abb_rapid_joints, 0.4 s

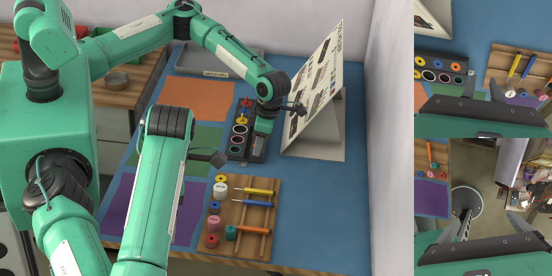R joints 115 77 -69 138 -45 115 -107, 277 -326 334, -8 0 -100, -1 -100 0, 110. L joints 96 31 -100 95 100 -88 41, 582 132 103, -14 5 -99, -36 -93 0, 31. Torso joints 558. Base. Camera 209 -1170 1158, 14 78 -60, 99 -17 0
T_ROB_R: MoveAbsJ [115.2,76.7,-68.9,137.9,-45.2,115.2,-106.5], vmax, fine, tool0;
T_ROB_R: g_MoveTo 110.0;
T_ROB_L: MoveAbsJ [95.7,31.1,-100.5,94.6,99.9,-88.1,41.3], vmax, fine, tool0;
T_ROB_L: g_MoveTo 31.3;
Set_torso [558.1];
Set_base [0.0,0.0,0.0];

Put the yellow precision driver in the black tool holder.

T_ROB_R: MoveAbsJ [115.1,76.9,-69.0,138.0,-45.3,115.1,-106.6], vmax, fine, tool0;
T_ROB_L: MoveAbsJ [91.2,17.2,-101.0,78.2,109.5,-98.6,39.6], vmax, fine, tool0;
Set_torso [559.3];
